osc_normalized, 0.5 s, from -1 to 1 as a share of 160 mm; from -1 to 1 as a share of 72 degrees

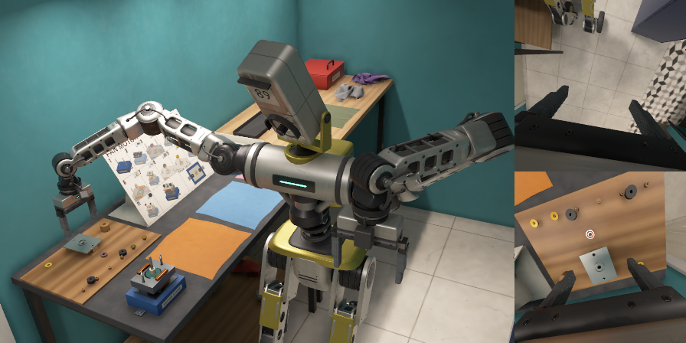R 252 -668 122, 0 1 -100, 100 -7 0, 94. L 364 270 335, 0 0 -100, 0 100 0, 110. Base. Camera 1119 473 970, -76 -44 -47, -46 88 -7

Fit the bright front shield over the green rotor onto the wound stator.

[-0.082, -0.184, -0.266, -0.004, 0.000, 0.094, -0.70, 0.000, 0.000, 0.000, 0.000, 0.000, 0.000, -1.00, 0.000, 0.000, 0.000]
